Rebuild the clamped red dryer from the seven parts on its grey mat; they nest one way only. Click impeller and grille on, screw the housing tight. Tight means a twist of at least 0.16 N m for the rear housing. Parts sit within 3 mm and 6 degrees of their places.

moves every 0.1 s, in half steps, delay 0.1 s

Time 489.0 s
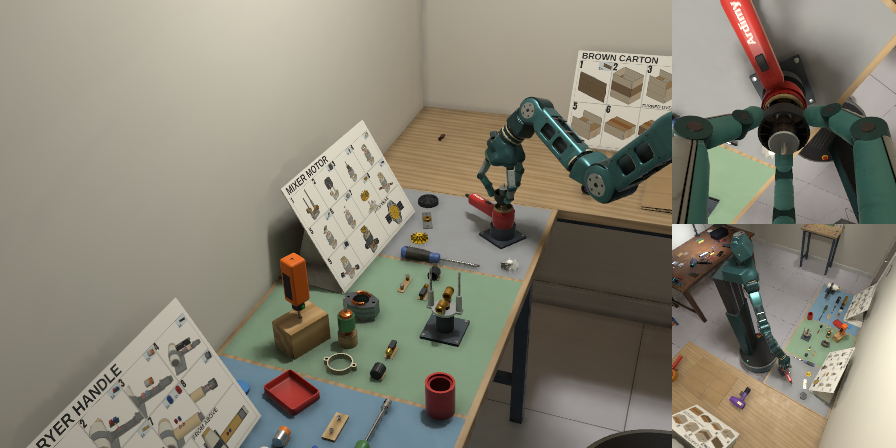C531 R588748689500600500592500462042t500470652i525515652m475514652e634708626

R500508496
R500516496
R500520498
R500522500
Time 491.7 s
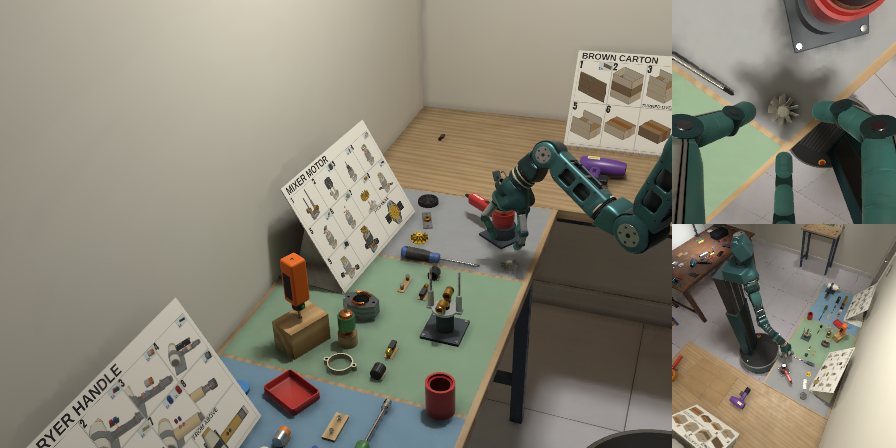C531 R586762656497600503597503477061t500462652i534519653m466520653e643723599

R501522492
R500506498
hold
R500500500
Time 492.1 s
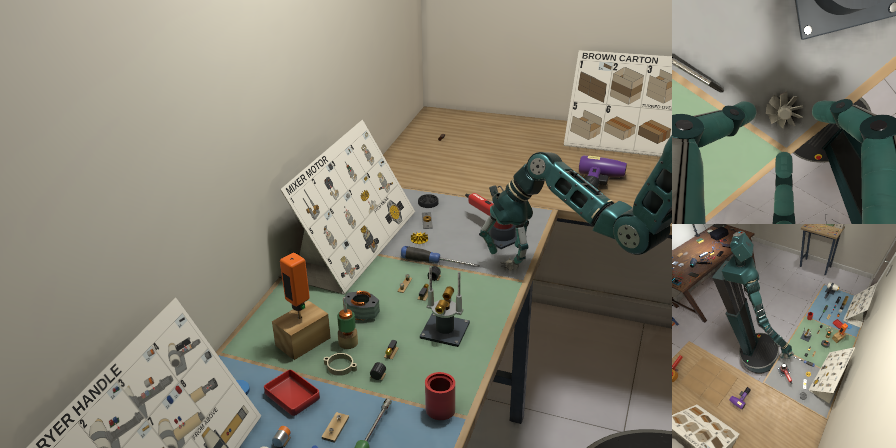C531 R586768654500600500598500478061t500462652i534519653m466520653e643723599

R500502500
R500508500
R500516500
R500526500
R500534500
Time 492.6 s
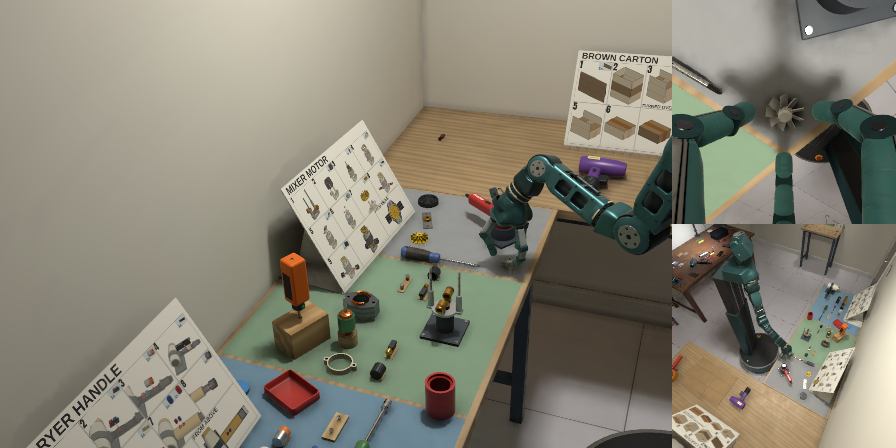C531 R586770654500600500598500478061t500462652i534519653m466520653e643723598

R500534500
R500528500
R500516500
R500506500
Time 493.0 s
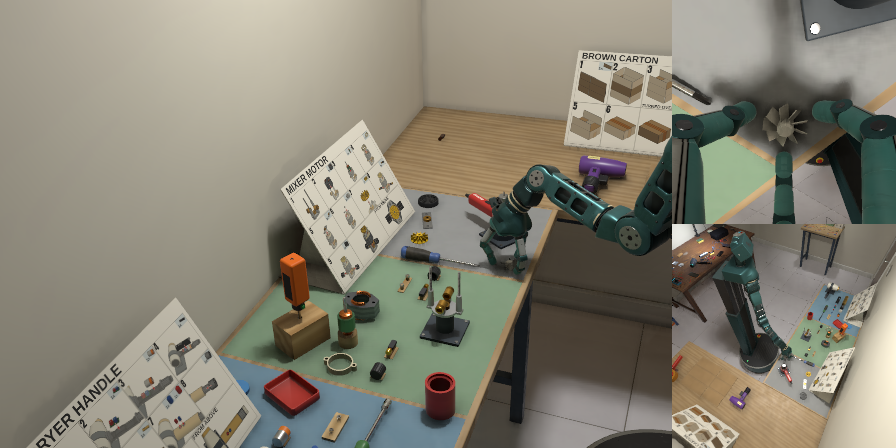C531 R586777654500600500598500478061t500462652i534519653m466520653e643724598

hold
hold
Rt500505500i495497500m505497500
hold
Rt500505500
